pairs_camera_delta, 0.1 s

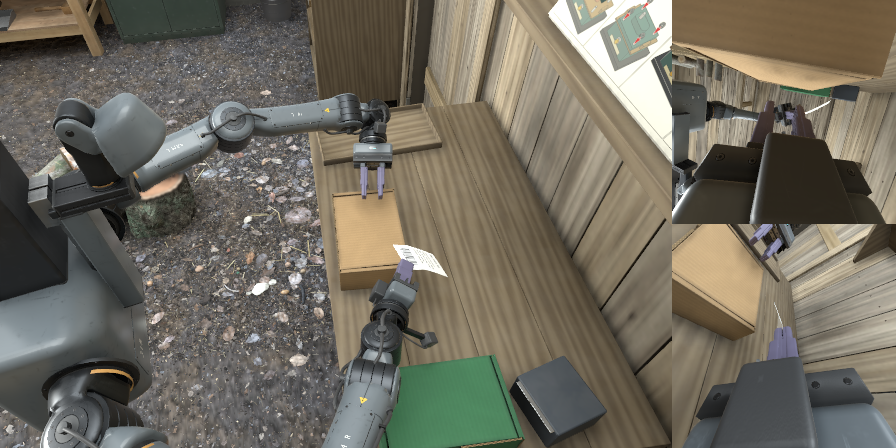R 141 89 998, 30 -58 76, 33 -68 -65, 0. L 88 -75 1188, -3 96 -28, 100 1 -7, 28. Base. Camera 989, -5 -65 -76

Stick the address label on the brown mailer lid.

R: position x=-36 y=-28 z=+33 rotation rx=+0.0 ry=+1.2 rz=+2.2 grip=+1 | L: position x=+0 y=+0 z=+0
